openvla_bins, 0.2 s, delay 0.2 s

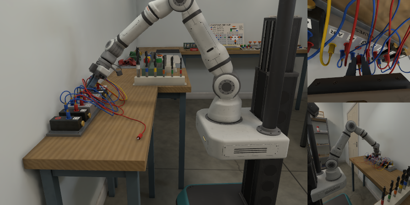R -303 -63 1130, -53 84 -6, 52 27 -81, 13. Base. Camera 411, -2 -94 -33

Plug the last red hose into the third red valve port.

128 137 131 126 126 128 0 128 128 128
